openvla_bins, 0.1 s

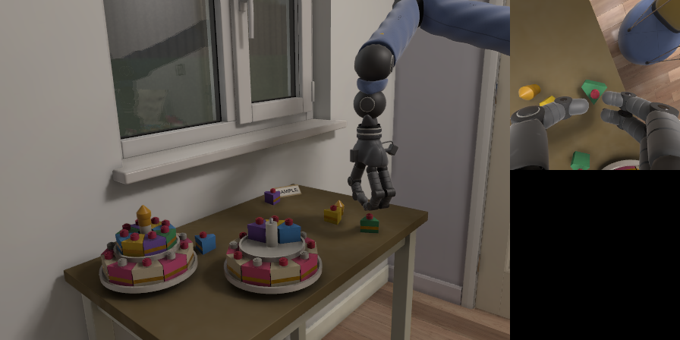R 292 93 1073, 4 97 22, 31 20 -93, 19, tips 0 -21 158, 15 20 160, -15 20 161. Base. Camera 441, -4 -97 -25

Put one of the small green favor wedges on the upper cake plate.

129 130 129 128 128 128 32 128 128 128 128 128 128 128 128 128 128 128 128
